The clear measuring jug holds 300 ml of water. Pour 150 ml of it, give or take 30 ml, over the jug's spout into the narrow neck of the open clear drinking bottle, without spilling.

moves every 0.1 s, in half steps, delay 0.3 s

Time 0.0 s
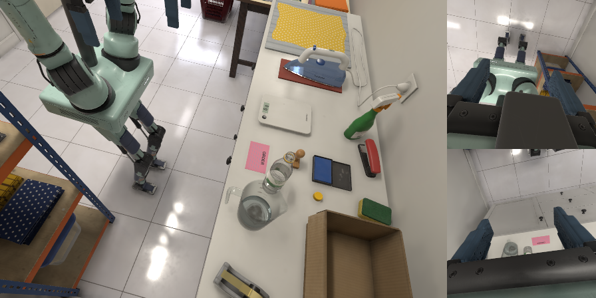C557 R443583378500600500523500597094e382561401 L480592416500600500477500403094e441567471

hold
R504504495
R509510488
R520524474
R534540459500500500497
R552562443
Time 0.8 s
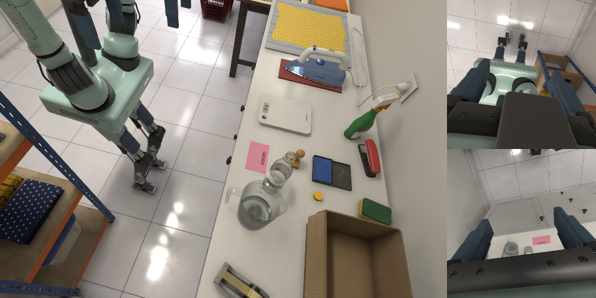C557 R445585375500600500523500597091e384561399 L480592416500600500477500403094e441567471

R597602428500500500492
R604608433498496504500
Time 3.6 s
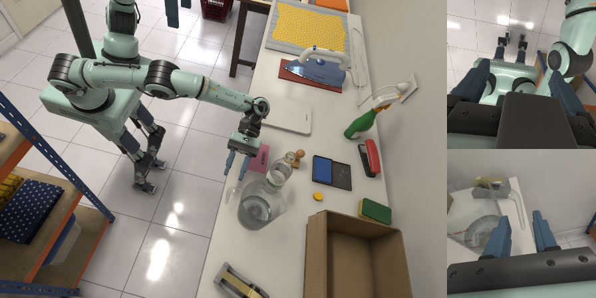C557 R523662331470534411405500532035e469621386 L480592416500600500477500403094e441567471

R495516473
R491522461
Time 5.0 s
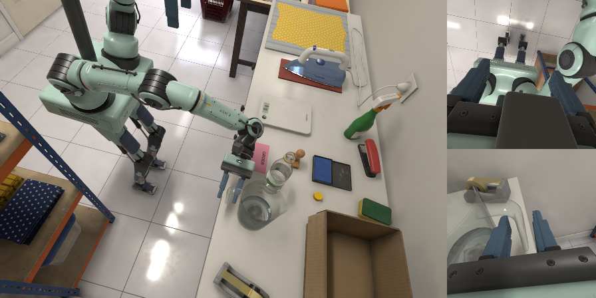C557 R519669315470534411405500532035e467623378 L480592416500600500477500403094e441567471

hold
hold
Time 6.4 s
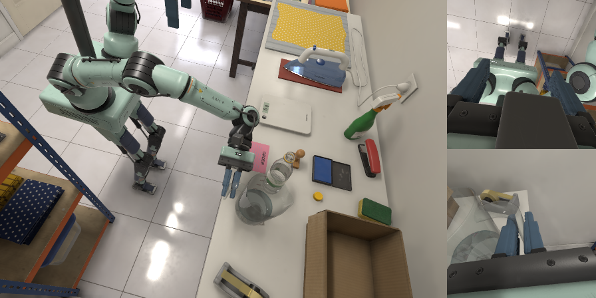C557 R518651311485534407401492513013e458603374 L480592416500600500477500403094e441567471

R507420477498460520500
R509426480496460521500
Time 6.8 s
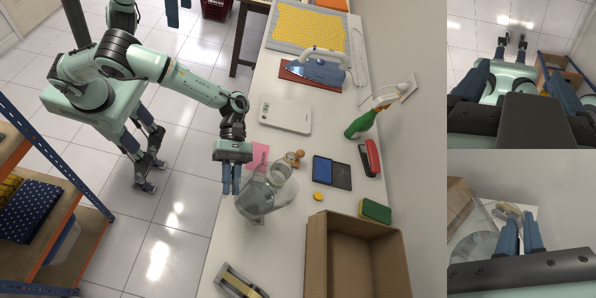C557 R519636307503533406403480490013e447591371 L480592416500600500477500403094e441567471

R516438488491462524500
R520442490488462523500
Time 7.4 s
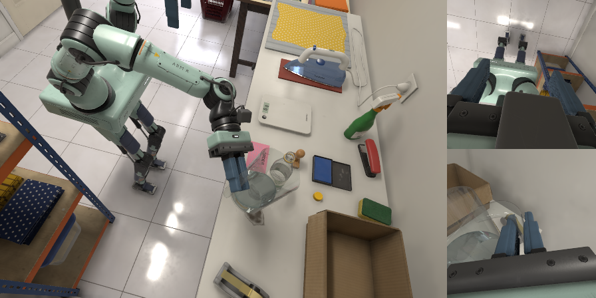C557 R523621303527530409418458462013e436582370 L480592416500600500477500403094e441567471

R532468514485468521500
R528478516486476515500
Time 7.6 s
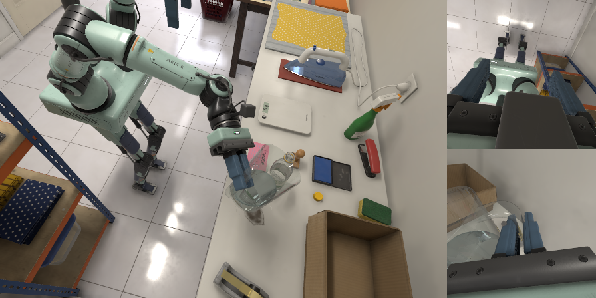C557 R525617304534529411426450455013e434580370 L480592416500600500477500403094e441567471

R524486516488486512500
R517492513492492507500
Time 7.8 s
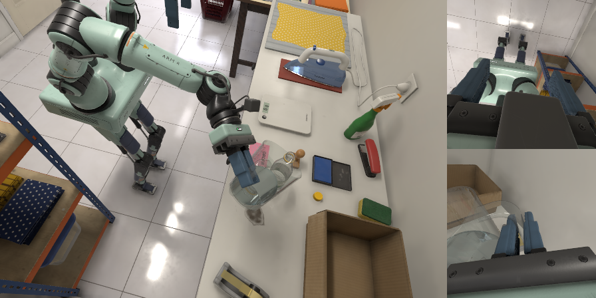C557 R528614304541527413434443451013e432579370 L480592416500600500477500403094e441567471

R513498511494496506500
hold
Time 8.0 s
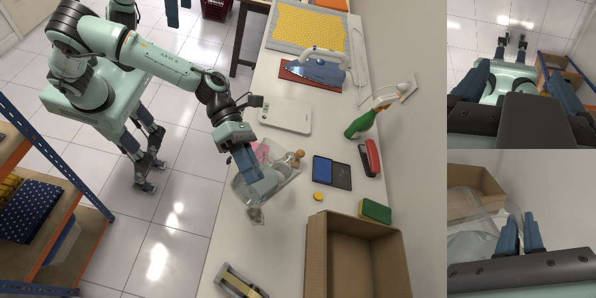C557 R530612306545526414439438450013e432579370 L480592416500600500477500403094e441567471

R502498503501500502500
hold
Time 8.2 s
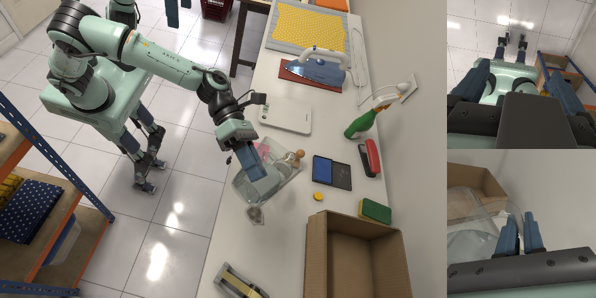C557 R531612307546525415441437450013e433579370 L480592416500600500477500403094e441567471

hold
hold
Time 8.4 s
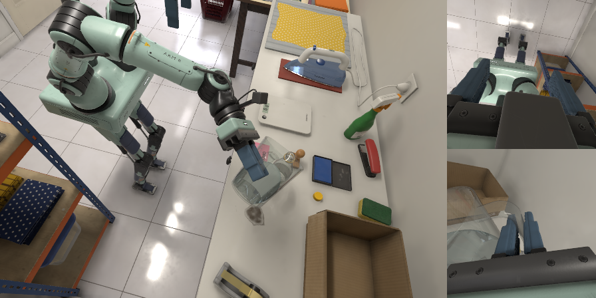C557 R532612307546525415442435450013e433579371 L480592416500600500477500403094e441567471

hold
R505496504495500503500
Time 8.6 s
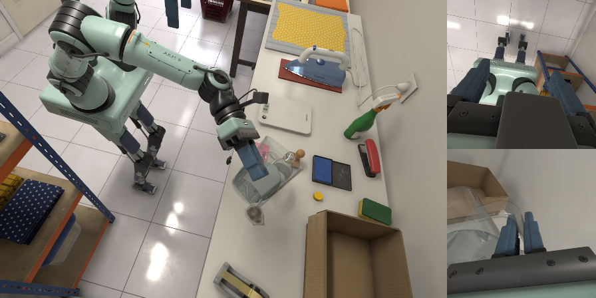C557 R532612307545526415442435450013e433579371 L480592416500600500477500403094e441567471

R510492508491500508500
R515486514487500513500
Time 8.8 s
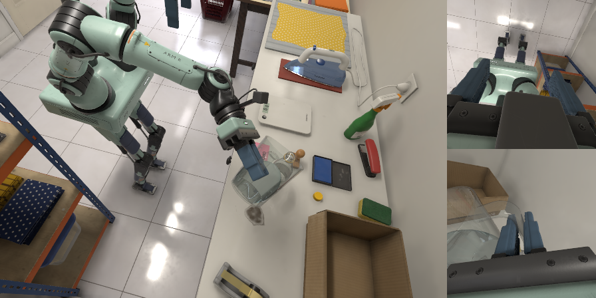C557 R532612307545526415442436450013e433579371 L480592416500600500477500403094e441567471

R519480516484500516500
R520480518483500518500
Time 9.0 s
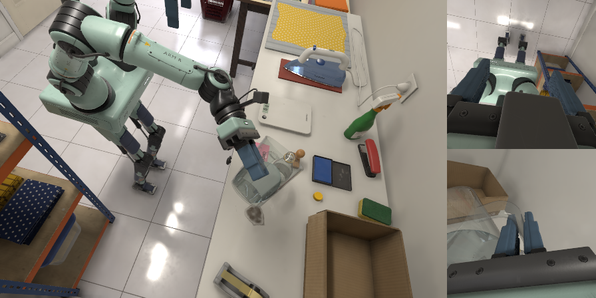C557 R532612307545525414444433451013e434580371 L480592416500600500477500403094e441567471

R519484519484500516500
R516486516487500513500
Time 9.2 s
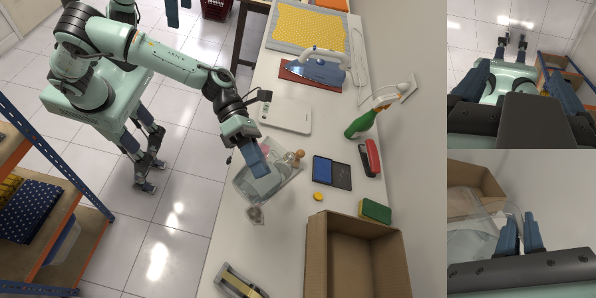C557 R534611309544523413447428455013e436581372 L480592416500600500477500403094e441567471

R512486512489498509500
R510488508491500508500
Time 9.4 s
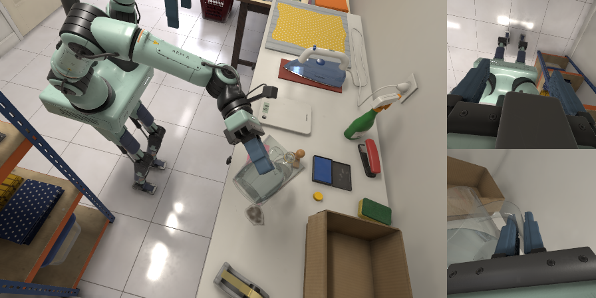C557 R535610310543521412450424458013e437581372 L480592416500600500477500403094e441567471

R507488508492500507500
R506488506494500506500
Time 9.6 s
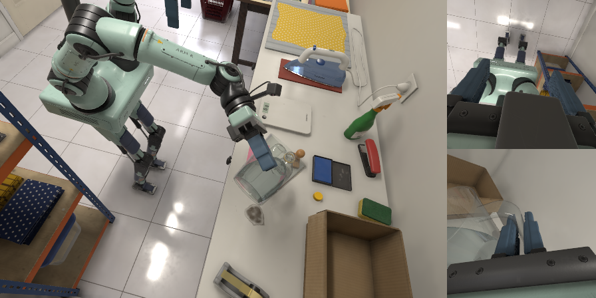C557 R537608311542519411454420461013e439582374 L480592416500600500477500403094e441567471

R505490504
R504492502497500502500
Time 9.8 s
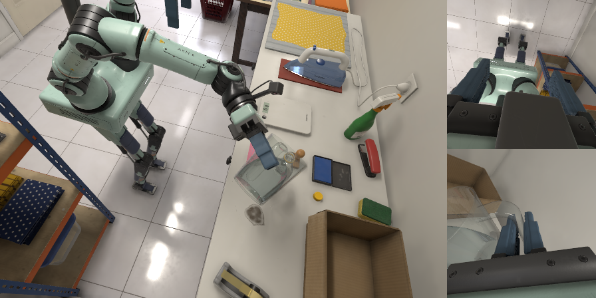C557 R537608312541518411456418463013e440582374 L480592416500600500477500403094e441567471

R502494503497500502500e501504495
hold
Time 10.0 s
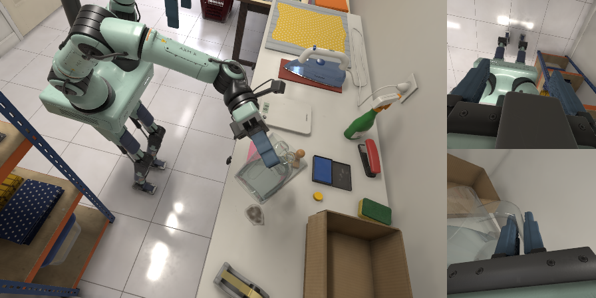C557 R538607312541517411457417464013e440583375 L480592416500600500477500403094e441567471

R501494502498500501500
R502494503499500503500
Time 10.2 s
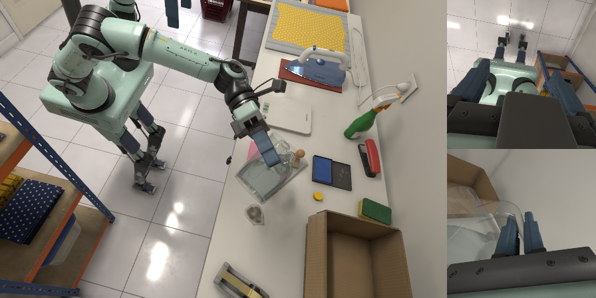C557 R538606312541517410457417465013e440583375 L480592416500600500477500403094e441567471

hold
R502496503498500501500
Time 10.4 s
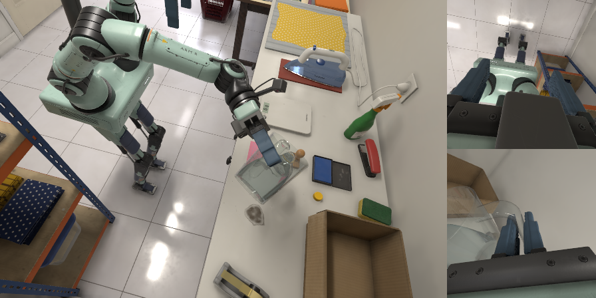C557 R538606313541516410458416465013e441583374 L480592416500600500477500403094e441567471

R502494503498500501500
R502494503497500502500
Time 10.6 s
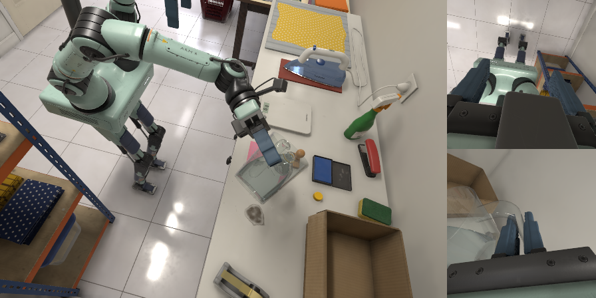C557 R538606313541517410459416466013e441583374 L480592416500600500477500403094e441567471

R502494503
R502494503
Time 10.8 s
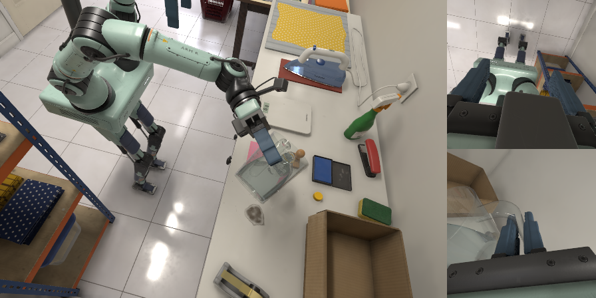C557 R538606313541516410459415466013e441583374 L480592416500600500477500403094e441567471

R501494502498500501500
R501494502
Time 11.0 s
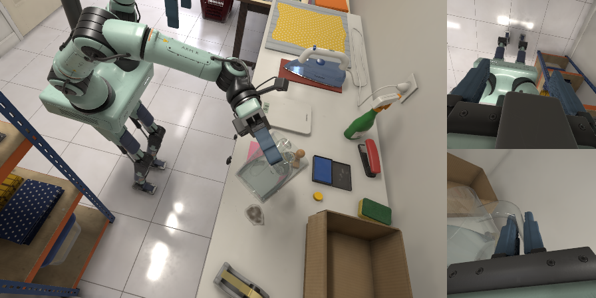C557 R539605313541516410460415467013e441583374 L480592416500600500477500403094e441567471

R501496502497500502500
R502496503
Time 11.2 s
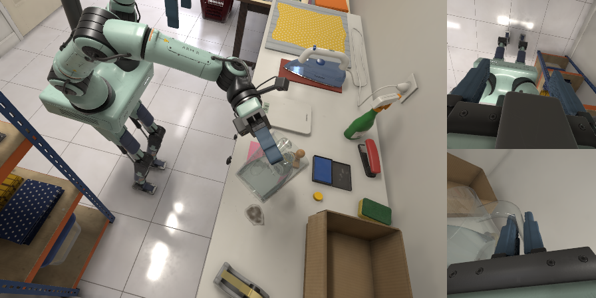C557 R539605313541516410460414467013e441584374 L480592416500600500477500403094e441567471

R502496503498500504500
R502494503
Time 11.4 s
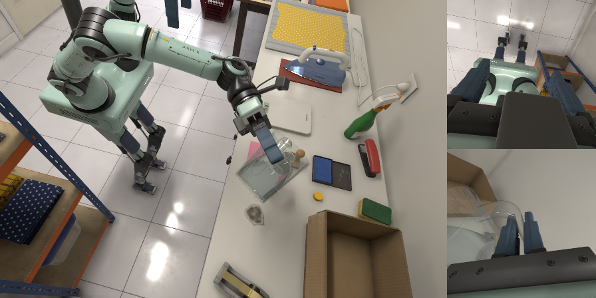C557 R539605314540515410461414468013e442584375 L480592416500600500477500403094e441567471

hold
R504494502498500501500
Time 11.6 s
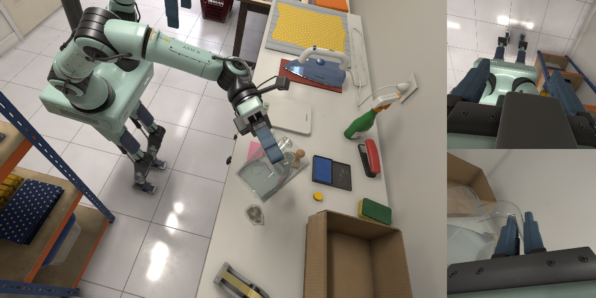C557 R539605314540515410461413468013e442584375 L480592416500600500477500403094e441567471

R504494502497500502500
hold
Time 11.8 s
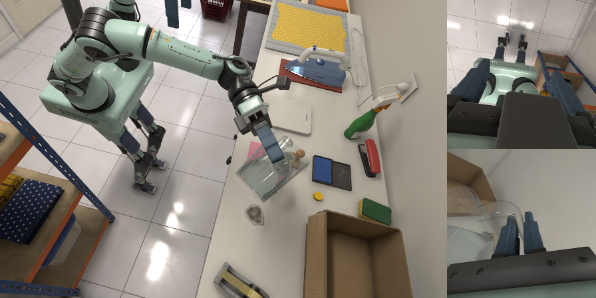C557 R539604314540515410462413469013e442584375 L480592416500600500477500403094e441567471

R502496503497500502500
R502496503
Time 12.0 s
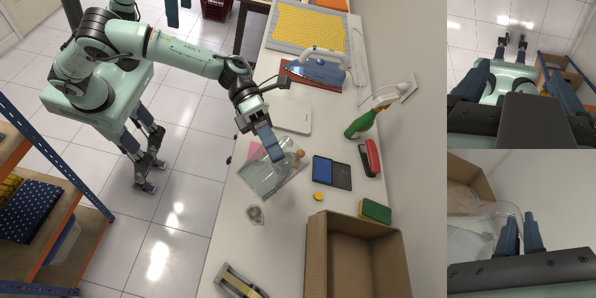C557 R540604314540515410463413469013e442584375 L480592416500600500477500403094e441567471

R502496503497500502500
R502494503
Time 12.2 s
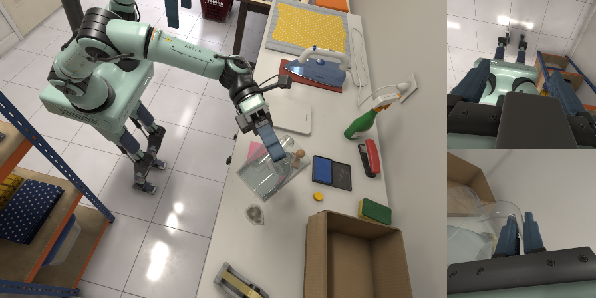C557 R540604314540514409463412470013e443584375 L480592416500600500477500403094e441567471

R502494503498500504500
R502494503
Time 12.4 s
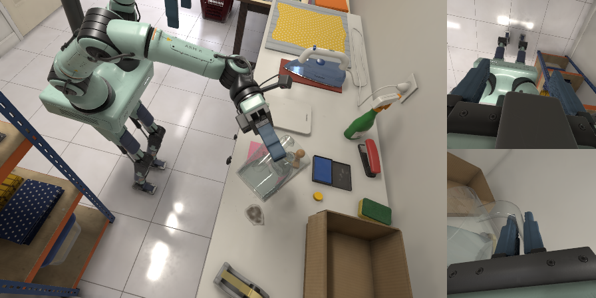C557 R540603315540514409464412471013e443584375 L480592416500600500477500403094e441567471

R502494503
R502494503498500501500
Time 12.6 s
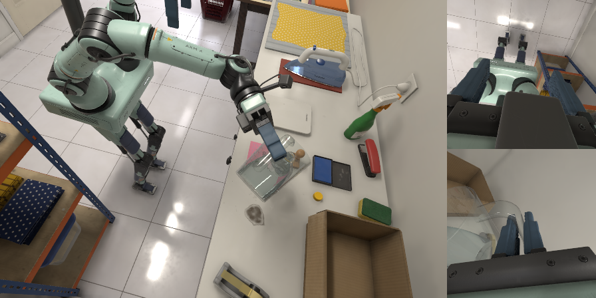C557 R540603315540513409464411471013e443584376 L480592416500600500477500403094e441567471

R504494502497500502500
hold
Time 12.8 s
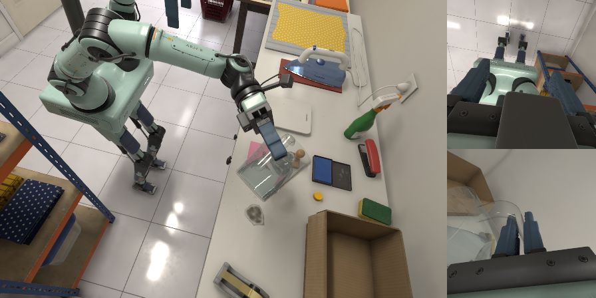C557 R541603315540514409465411472013e443585376 L480592416500600500477500403094e441567471

R504496502497500502500
R502496503
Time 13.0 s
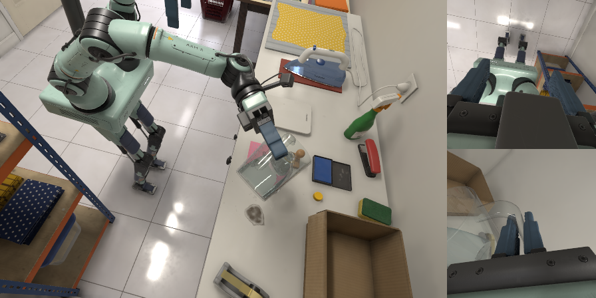C557 R541603315540513409466410472013e444585376 L480592416500600500477500403094e441567471

R502494503498500504500
R502494503
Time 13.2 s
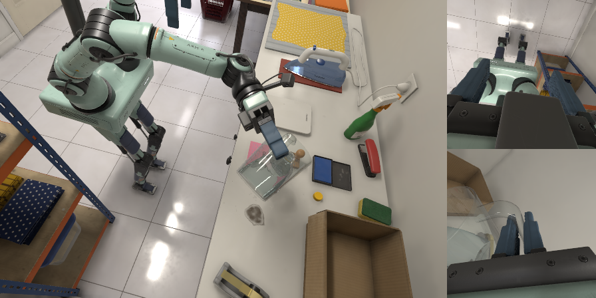C557 R541602315539513409466410473013e444585376 L480592416500600500477500403094e441567471

R502494503498500504500
R502496503
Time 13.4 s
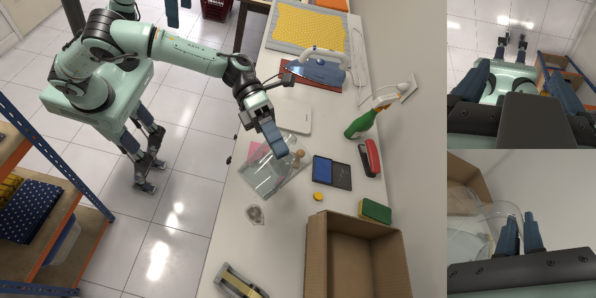C557 R541602316539512409467409473013e444585376 L480592416500600500477500403094e441567471

R502496503497500502500
R504496502
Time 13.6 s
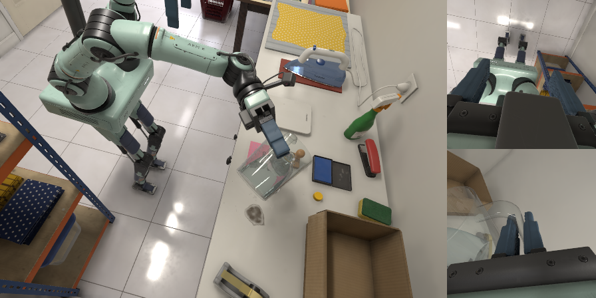C557 R542602316539512409468409474013e444585376 L480592416500600500477500403094e441567471

R504496502497500502500
R501498502500500500500
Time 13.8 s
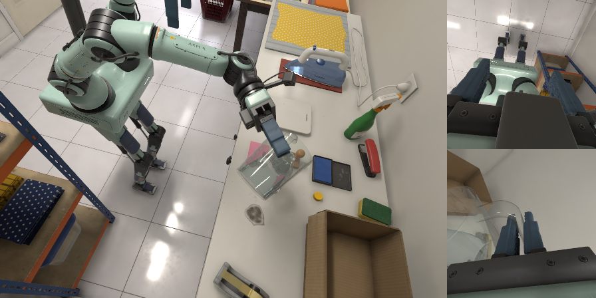C557 R542601316539512409469409475013e445585377 L480592416500600500477500403094e441567471

R496502498503500498500
R487512489510500489500
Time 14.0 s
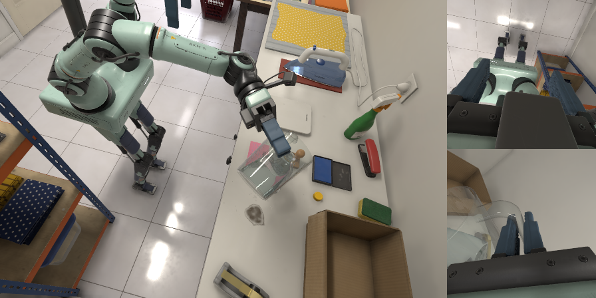C557 R542601316539511409469408475013e445585377 L480592416500600500477500403094e441567471

R477522481516500481500
R468532475523500472500
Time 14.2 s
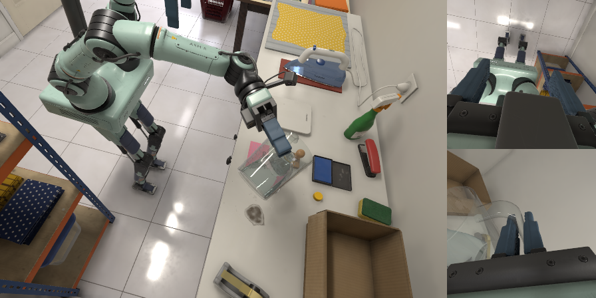C557 R542601316539511409469408475013e445586377 L480592416500600500477500403094e441567471

R465536472527500467500
R466534474526500470500
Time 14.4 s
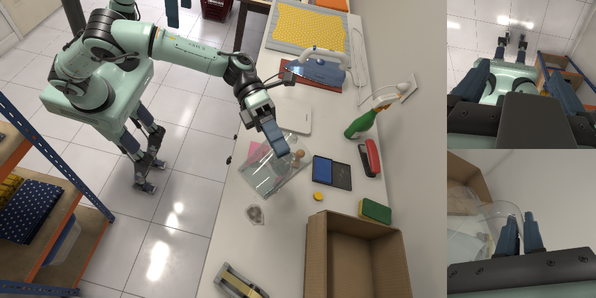C557 R541602315539513409466410472013e445585377 L480592416500600500477500403094e441567471

R473528479522500475500
R483518487514500485500
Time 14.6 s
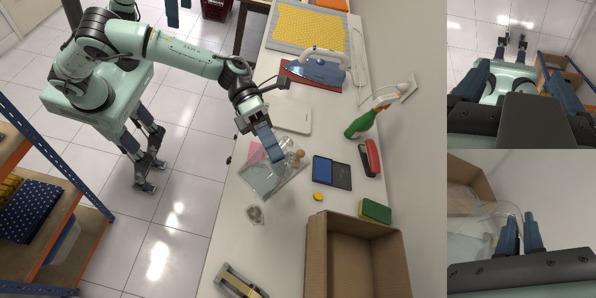C557 R538606313541517411457417464013e440583374 L480592416500600500477500403094e441567471

R491508493507500491500
hold
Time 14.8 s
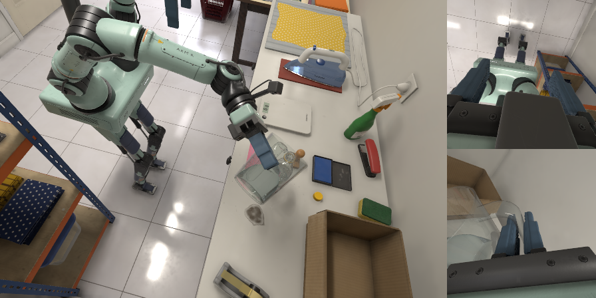C557 R536608311543519412452422460013e439582373 L480592416500600500477500403094e441567471

hold
hold
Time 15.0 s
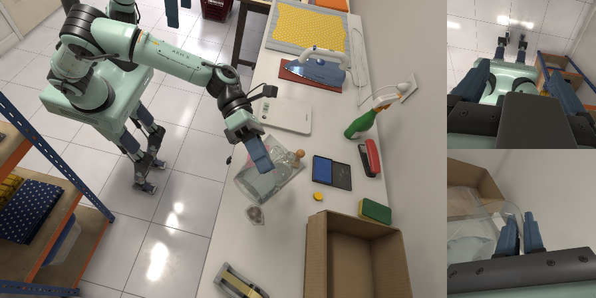C557 R535610310543521413449426456013e437581372 L480592416500600500477500403094e441567471

hold
R496498498502500496500
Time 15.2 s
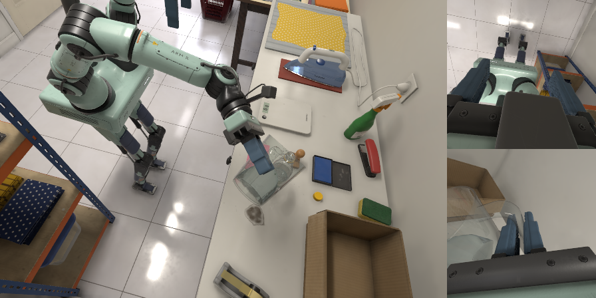C557 R534610310544521413448427456013e436581372 L480592416500600500477500403094e441567471

R491498493503500493500
R483500487507506489500
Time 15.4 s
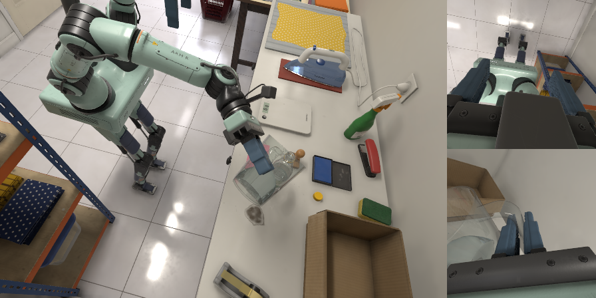C557 R534610309544521413448426456013e436581372 L480592416500600500477500403094e441567471

R476506484512510486500
R470516481516520481500
